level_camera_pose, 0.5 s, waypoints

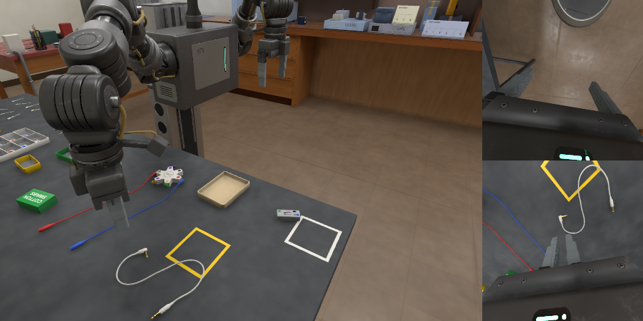R -208 340 347, 0 100 0, 46 0 -89, 14. L 99 259 896, 0 100 0, 59 0 81, 110. Camera 440, 0 54 84, 100 0 0
R448585337500600500546500411014 L525565474500600500559500581110

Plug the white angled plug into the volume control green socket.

R448587337 L525567474500600500559500581110
